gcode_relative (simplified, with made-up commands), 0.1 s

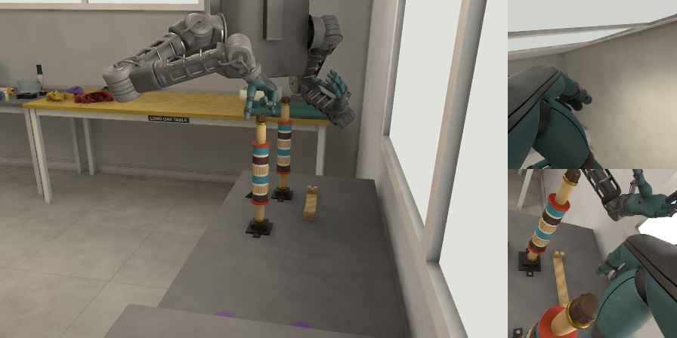R 299 -115 403, 0 0 -100, -40 91 0, 71, tips 15 -12 123, 16 104 124, 6 44 74, -10 40 66. L 204 150 492, -18 -76 63, -96 -2 -29, 96, tips 15 12 123, 21 -106 124, 4 -106 125, -13 -107 122. Base. Camera 1513 -599 695, -88 33 -34, 35 94 1

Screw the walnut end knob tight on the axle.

T1 G91 G1 X0.4 Y-1.1 Z6.0 A0.0 B0.0 C0.0 S70.8
